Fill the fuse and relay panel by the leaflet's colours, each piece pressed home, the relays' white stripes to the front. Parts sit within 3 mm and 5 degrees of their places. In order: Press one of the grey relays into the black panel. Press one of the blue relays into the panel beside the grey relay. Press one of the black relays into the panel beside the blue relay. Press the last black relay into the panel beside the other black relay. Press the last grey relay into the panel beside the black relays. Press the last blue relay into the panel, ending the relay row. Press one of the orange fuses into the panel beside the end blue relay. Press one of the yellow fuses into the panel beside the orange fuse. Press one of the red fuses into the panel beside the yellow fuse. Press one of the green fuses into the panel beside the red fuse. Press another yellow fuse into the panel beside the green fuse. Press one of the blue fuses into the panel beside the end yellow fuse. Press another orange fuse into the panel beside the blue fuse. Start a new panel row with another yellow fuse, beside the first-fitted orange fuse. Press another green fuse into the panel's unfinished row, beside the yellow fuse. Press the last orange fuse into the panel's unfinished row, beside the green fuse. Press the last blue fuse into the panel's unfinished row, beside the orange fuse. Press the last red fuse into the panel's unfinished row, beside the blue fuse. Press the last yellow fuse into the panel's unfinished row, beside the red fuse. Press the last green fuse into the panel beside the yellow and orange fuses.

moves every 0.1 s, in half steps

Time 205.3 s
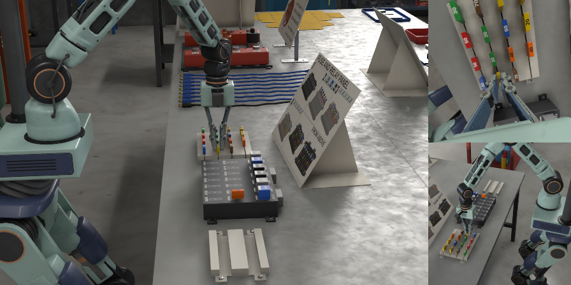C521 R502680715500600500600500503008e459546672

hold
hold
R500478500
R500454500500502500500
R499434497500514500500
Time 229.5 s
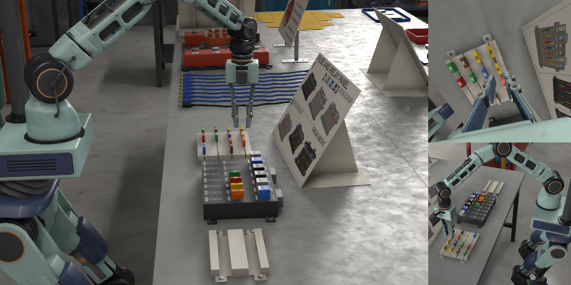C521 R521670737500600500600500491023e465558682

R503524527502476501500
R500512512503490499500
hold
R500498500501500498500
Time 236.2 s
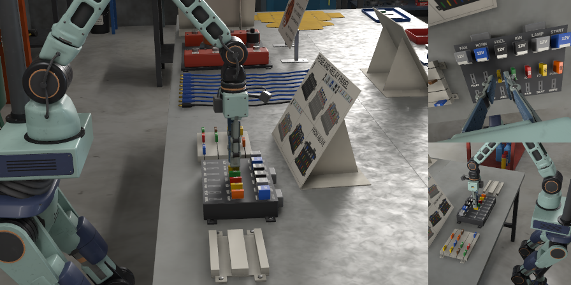C521 R512667661500600500515500401023e449536654

R486472542500462500500
R482488549500462500500
R480498553499460502500
R480502553500462500500
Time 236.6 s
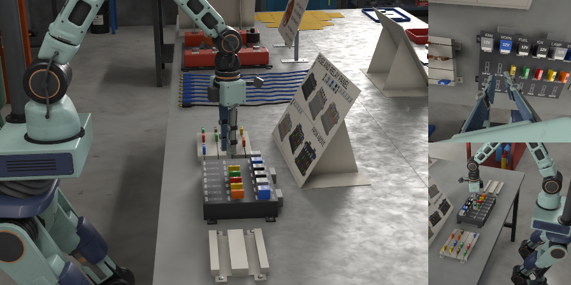C521 R508664671500600500544500410023e445533656

R480502553502462501500
R480502553502462501500
R479504555500460500500
R479504555500462500500
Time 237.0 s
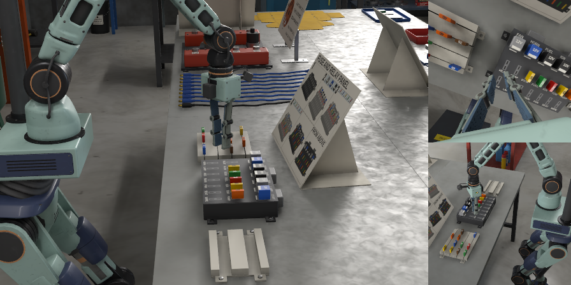C521 R503664683500600500568500427023e445533659

R480502553500462500500
R482504554502462501500
R482504554502462501500
R482504554500460500500
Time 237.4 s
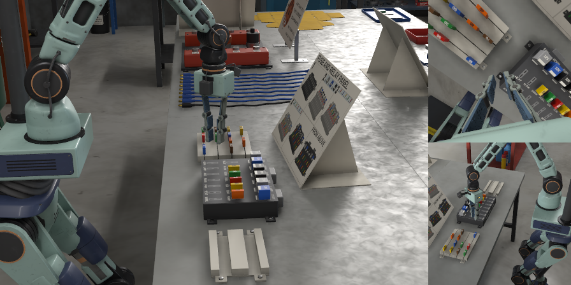C521 R499665695500600500586500449023e445534662

R480506553500460500500
R480510553500462500500
R481514551500462500500
R482520549502462501500
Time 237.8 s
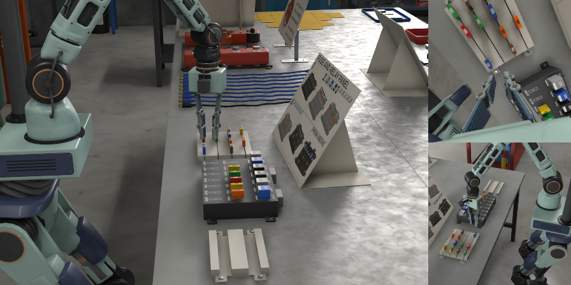C521 R495667705500600499597500474023e447536666

R483524543502464501500
R488528534500466500500
R491522525501476498500
R496510511503490499500
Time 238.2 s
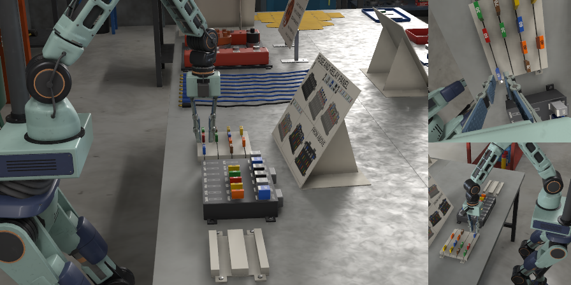C521 R492673715500600500600500502023e451539670

R499502502502498501500
R501500498
R501500498500500500500
R498508499
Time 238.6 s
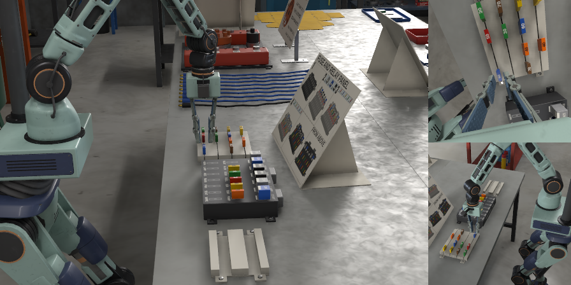C521 R492673715500600500600500503023e451539669

R498524499
R500532500
R501528498
R500518500500500500477
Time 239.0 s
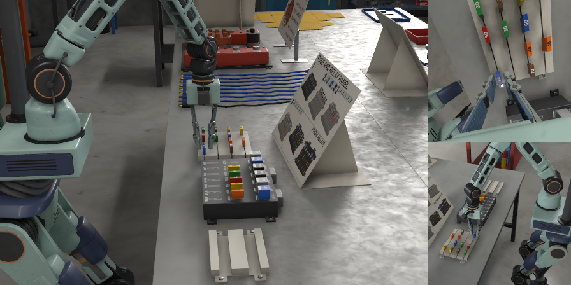C521 R492679715500600500600500503023e454542671

hold
R500502500
R500500500
hold
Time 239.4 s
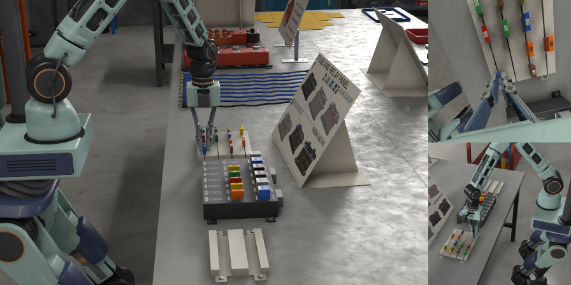C521 R492680715500600500600500503008e454542672

hold
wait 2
R500478500
R500456500500504500500
R501446498500514500500
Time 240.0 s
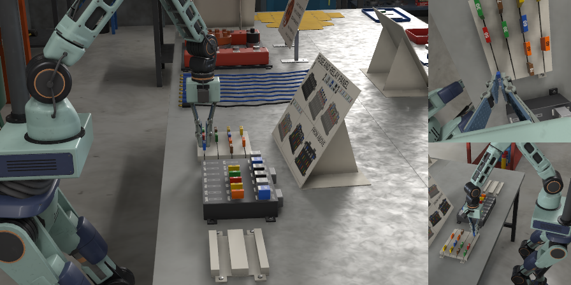C521 R492675715500600500600500502008e452540670

R501446498500524500500
R503448495500532500500
R506450489500538500500
R512460479499540502500
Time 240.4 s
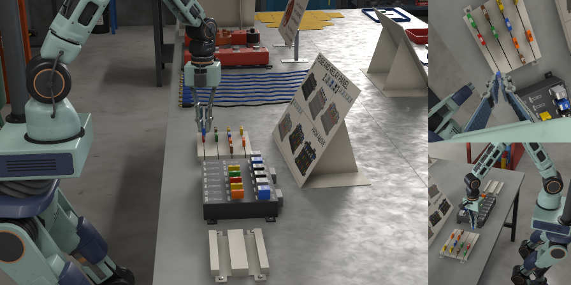C521 R492663713500600501598500478008e445534668

R518470467499538502500
R523482458500538500500
R522494455500538500500
R524500452498540499500
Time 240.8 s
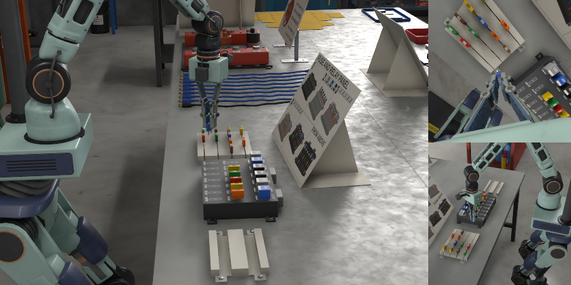C521 R497659705500600501587500451008e442532665

R526502453498540499500
R525502454500538500500
R526502453500538500500
R526502453498538499500
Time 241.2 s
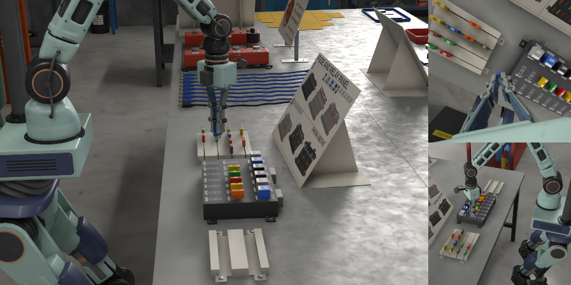C521 R502659694500600501569500427008e443532662

R526502453498538499500
R525502454500538500500
R523502453500538500500
R523506453500538500500
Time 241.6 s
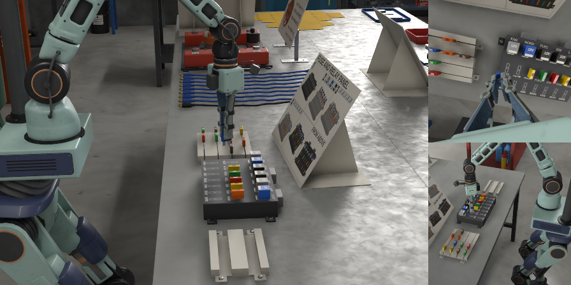C521 R508660684500600500544500410008e444533660

R522510455500538500500
R521516454498538499500
R515520456498538499500
R506528464500536500500
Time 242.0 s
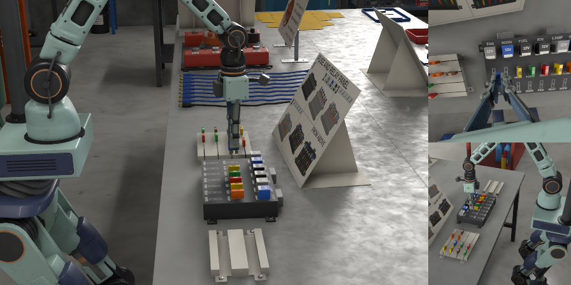C521 R512663674500600500517500401008e448535659

R499532477500530500500
R498520487498518499500
hold
hold
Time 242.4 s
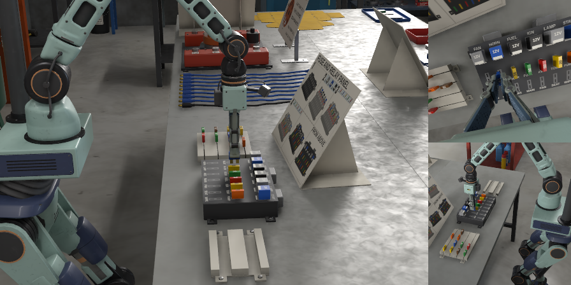C521 R512667670500600500502500400008e449536659

hold
R496510498
R493518496
R495524497
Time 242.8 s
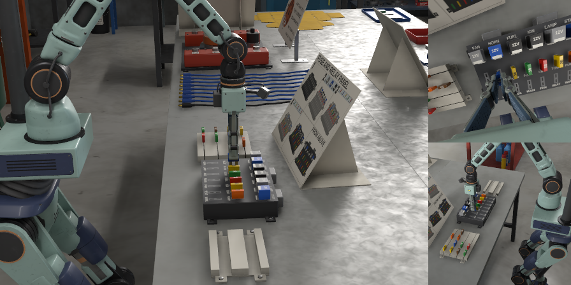C521 R511669670500600500502500400008e450537659

R498524499
R500524500
R500526500
R500524500
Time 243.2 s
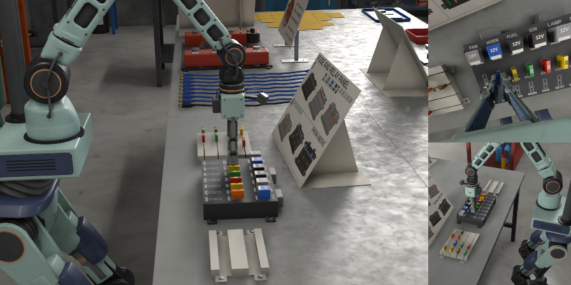C521 R511673670501600500502500400008e452538660

hold
R500508500
R500500500
hold
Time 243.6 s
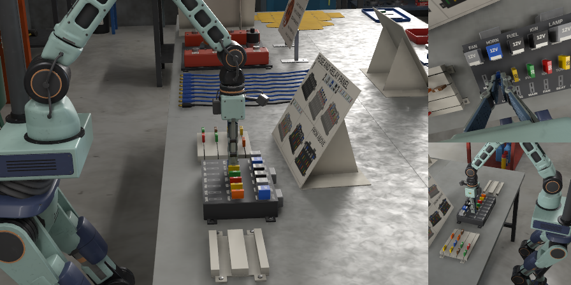C521 R511673670500600500502500400008e452538660

hold
R500500500502500501515
hold
hold
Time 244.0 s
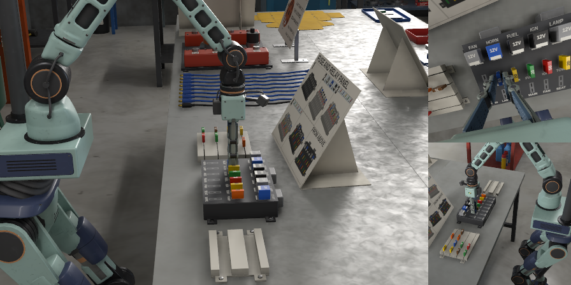C521 R511673670500600500502500400023e453539659

hold
R500496500500498500500
R500478500500488500500
R501460503500474500500
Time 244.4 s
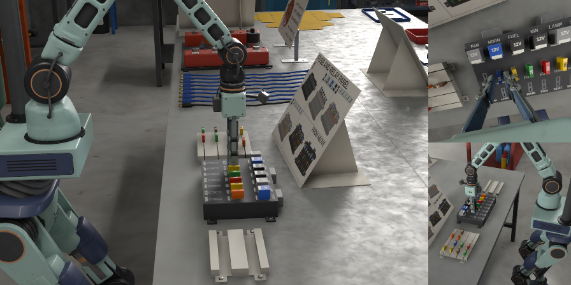C521 R511670670500600500509500400023e451538659

R501456519500466500500
R501464535500462500500
R499480547500462500500
R500492555500462500500
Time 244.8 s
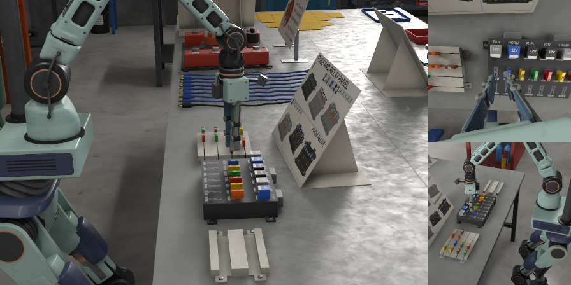C521 R511664678500600500536500407023e448535659

R500500557500460500500
R500504557500460500500
R499504556500462500500
R499504559502462501500
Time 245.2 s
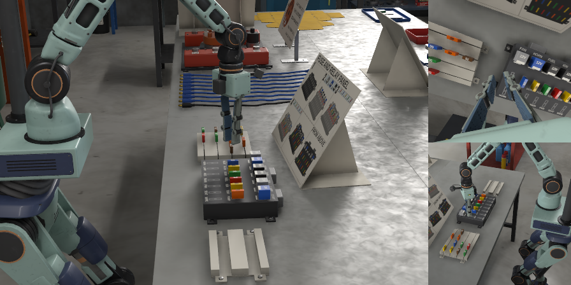C521 R511664691500600500562500422023e450537662

R501504556500462500500
R501502556500462500500
R499502556500462500500
R500504557503462499500
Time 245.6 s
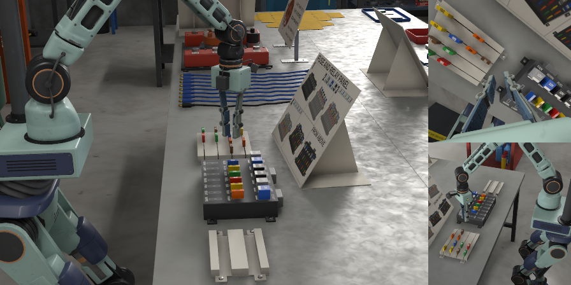C521 R511665702500600499580500440023e453540666

R500506557502460501500
R500506557500460500500
R500508555501462498500
R499512556503462499500
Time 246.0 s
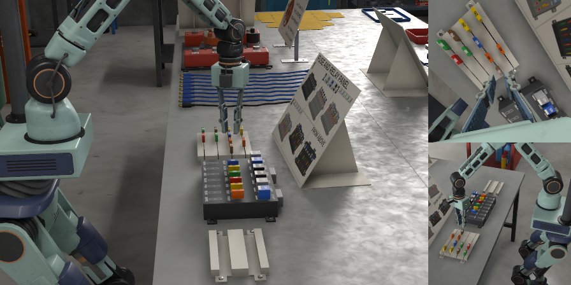C521 R511666716500600500595500470023e456543670

R500516555500462500500
R502522551500462500500
R501526544500464500500
R501526530503470499500
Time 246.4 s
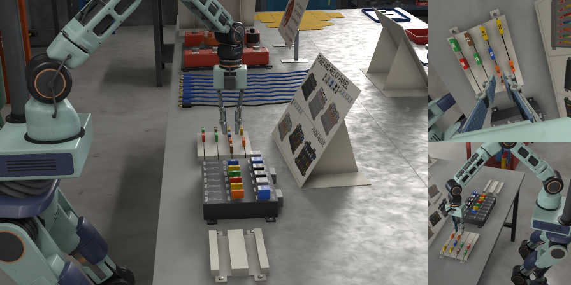C521 R511671726500600499600500498023e461549675

R499518518503482499500
hold
hold
hold
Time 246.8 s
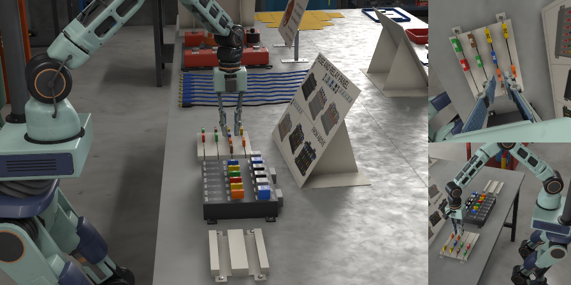C521 R511673727500600500600500503023e462551676

R500514500
R500530500
R500532500
R500524500500500500477
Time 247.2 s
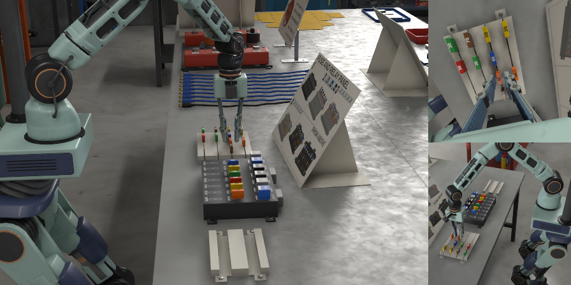C521 R511678727500600500600500503023e464553677

R499514502
hold
hold
hold
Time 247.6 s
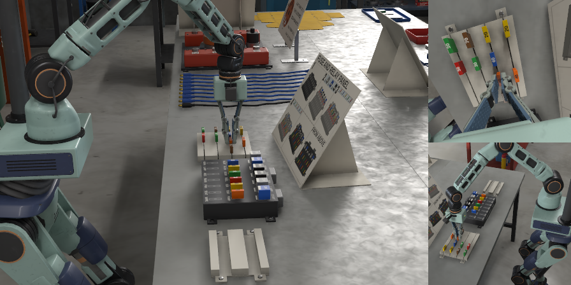C521 R511680728500600500600500503008e464554677

hold
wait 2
R500478500
R501454498500504500500
R499444497500514500500
